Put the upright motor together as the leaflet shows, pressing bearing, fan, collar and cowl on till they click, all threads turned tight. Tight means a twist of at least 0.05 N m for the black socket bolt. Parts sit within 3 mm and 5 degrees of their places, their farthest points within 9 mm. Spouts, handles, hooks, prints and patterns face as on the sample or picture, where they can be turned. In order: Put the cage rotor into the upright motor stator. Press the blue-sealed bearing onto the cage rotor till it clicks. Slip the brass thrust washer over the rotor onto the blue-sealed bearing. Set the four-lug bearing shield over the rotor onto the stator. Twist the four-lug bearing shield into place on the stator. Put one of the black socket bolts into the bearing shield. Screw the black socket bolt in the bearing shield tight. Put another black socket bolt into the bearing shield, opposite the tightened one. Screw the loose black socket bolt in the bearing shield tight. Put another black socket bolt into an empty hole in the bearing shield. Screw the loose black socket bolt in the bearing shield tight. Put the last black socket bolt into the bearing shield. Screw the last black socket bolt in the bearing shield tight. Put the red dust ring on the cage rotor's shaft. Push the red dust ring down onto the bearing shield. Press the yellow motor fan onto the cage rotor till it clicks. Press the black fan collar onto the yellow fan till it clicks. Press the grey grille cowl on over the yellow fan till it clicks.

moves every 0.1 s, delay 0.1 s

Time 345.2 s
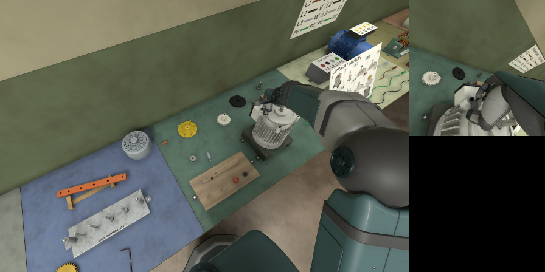C558 R565646376500600500512500599005t520532606i518561608m507543574e556550270 E558558

R488502504500498500500t499501500i500501500
R489502502t501502499
R490502494500499500500
R494503486t503503499
R502501487
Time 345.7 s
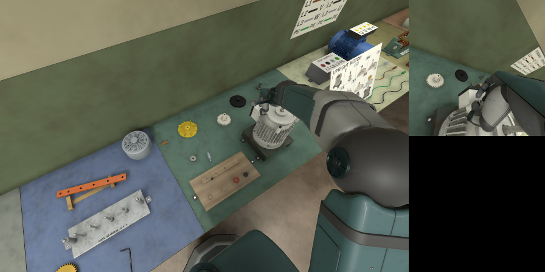C558 R561647374500600500510500600004t517533606i518561608m507543574e555550269 E558558

R508499493500501500500t501500500
R510499498500502500500t500499500i500499500
R513499500
R514499507500502500500
R514500515
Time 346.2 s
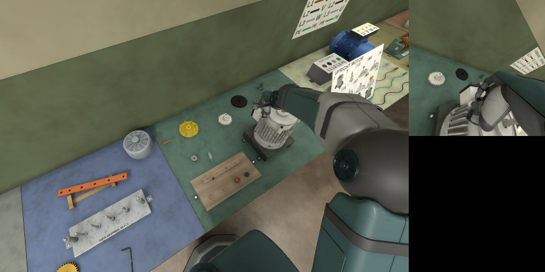C558 R564647372501600500510500599004t518533606i519562608m507543574e557548267 E558558

R506500512500501501500i499499500
R493500506
R487502504501498500500t497502499
R488502502
R490502494500499500500t501503499
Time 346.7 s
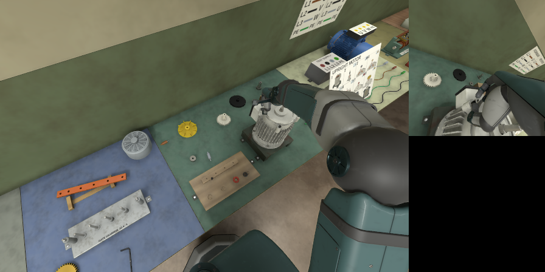C558 R562646376500600500510500599006t516531607i518561608m507543574e555551271 E558558

R494502486
R502500487t501501500
R508499493500501500500t501500500
R511500498500502500500t501499500
R513500499
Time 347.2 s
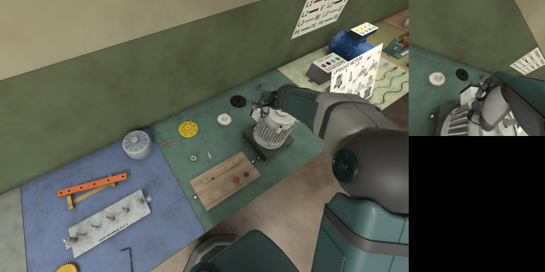C558 R562647371500600500510500599003t517534606i518561608m507543574e556548267 E558558

R514500502500502500500i499500499
R513500506
R513499505500502501500i499501500
hold
R499500500i500500501
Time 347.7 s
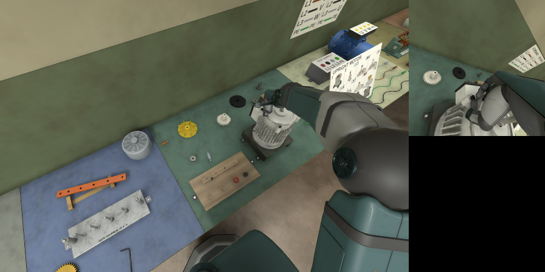C558 R565647373500600500512500599004t522533606i518561607m507543574e555549269 E558558

R497501501t496500501
Rt496500501
R498500501
Rt496500501
R499501500t497500500
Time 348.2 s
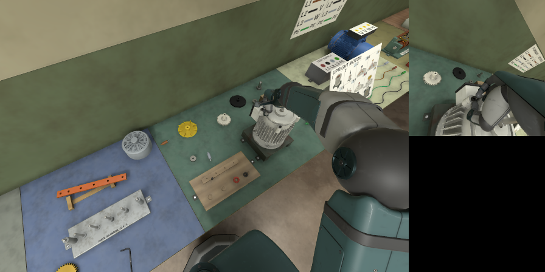C558 R565647374500600500512500599004t518533607i518561608m507543574e556549269 E558558

R500501500
R500501500
R500501501t498499500
R501501505
R501501509
R498501507500499500500t499500500
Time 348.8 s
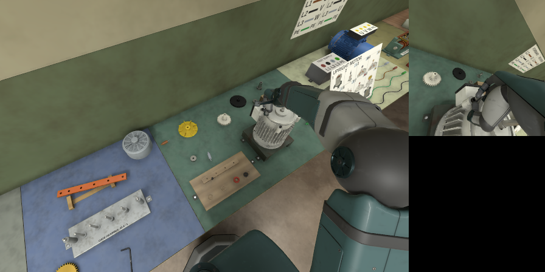C558 R565647375500600500512500599005t517532606i518561608m507543574e556550270 E558558

R493501504
R490502504500498500500
R489501502t501502499
R491501494
R495501486t502503498
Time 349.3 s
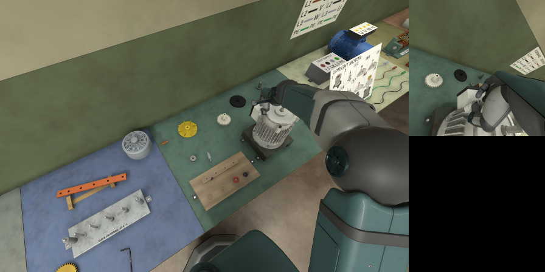C558 R562647375500600500510500599006t515531607i518561608m507543574e555551270 E558558

R502500487
R507499493500501500500t501500500
R510500498500502500500
R513500500
R514500507500502500500i499500500
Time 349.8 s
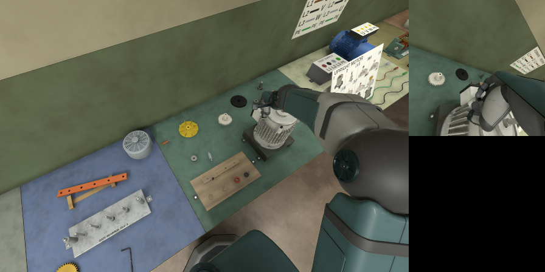C558 R563647371500600500511500599004t517533606i519561608m507543574e556548267 E558558

R514500515
R511499514
R497500506500500501500
R488501504500498500500
R487501502t498503498
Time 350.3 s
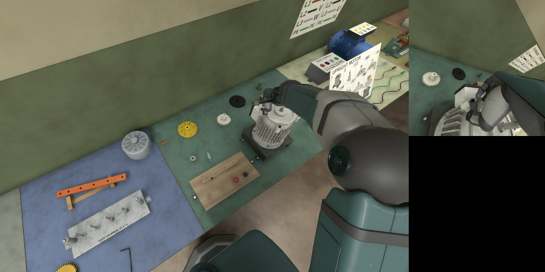C558 R564647376500600500511500599006t517531608i518561608m507543574e556551271 E558558

R490501494
R493500486500499500500t501503498
R500500487500500500500
R507499494500501500500t501500500
R511500499500502500500
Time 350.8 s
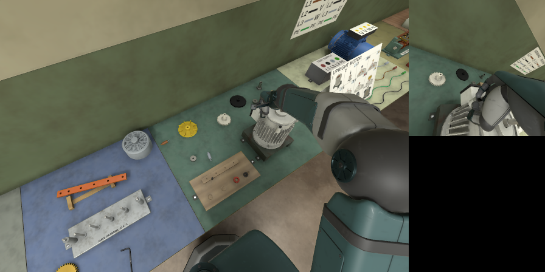C558 R561647372500600500510500600004t517534606i518562608m507543574e555548268 E558558

R513500500
R514500506500502500500
R514500514
R511499513t500499500
R496500506500500501500
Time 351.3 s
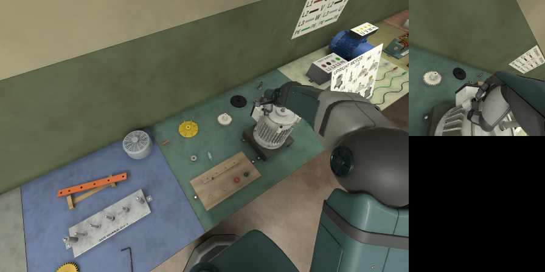C558 R565647375500600499512500599005t520532607i518561608m507543574e556550270 E558558

R488501504500499500500t496502499
R487501503500498500500
R490501494
R493501486t501503498
R500500487
